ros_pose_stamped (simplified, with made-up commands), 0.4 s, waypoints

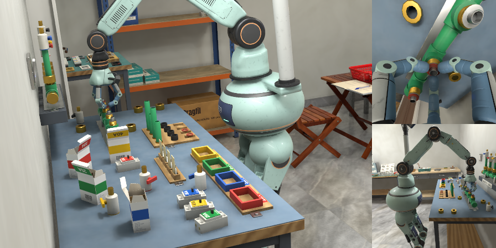R 550 -47 92, 0 0 -100, 100 2 0, 18, tips 0 -18 133, 14 8 133, -15 8 132. Base. Camera 714 1767 574, -24 -92 -30, -96 27 -8
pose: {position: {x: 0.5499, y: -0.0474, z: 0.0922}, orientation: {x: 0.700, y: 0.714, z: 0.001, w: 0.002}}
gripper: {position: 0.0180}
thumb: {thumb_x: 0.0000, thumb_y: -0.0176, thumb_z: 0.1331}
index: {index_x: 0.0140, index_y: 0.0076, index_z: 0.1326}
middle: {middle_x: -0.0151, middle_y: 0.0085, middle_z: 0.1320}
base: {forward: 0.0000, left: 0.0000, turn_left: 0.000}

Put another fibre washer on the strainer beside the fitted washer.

pose: {position: {x: 0.5499, y: -0.0474, z: 0.0923}, orientation: {x: 0.700, y: 0.714, z: 0.001, w: 0.002}}
gripper: {position: 0.0309}
thumb: {thumb_x: 0.0000, thumb_y: -0.0251, thumb_z: 0.1327}
index: {index_x: 0.0211, index_y: 0.0118, index_z: 0.1327}
middle: {middle_x: -0.0203, middle_y: 0.0116, middle_z: 0.1320}
